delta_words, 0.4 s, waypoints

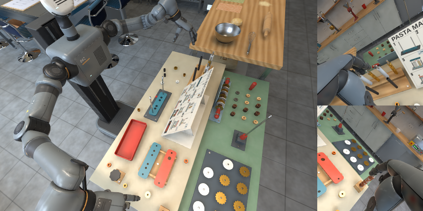R -164 603 -13, 0 100 1, 99 0 -17, 71, tips 17 -13 122, 29 105 124, 6 44 75, -13 40 67. L 128 530 793, 0 100 -1, -98 0 20, 96, tips 17 13 122, 29 -106 123, 6 -107 125, -18 -107 121. Base. Camera 857, -4 85 53, 100 5 0

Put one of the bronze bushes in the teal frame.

R down 2 tipaway 0 close 5t500504501i500492501m500500500r500500500 L right 0 B500500500
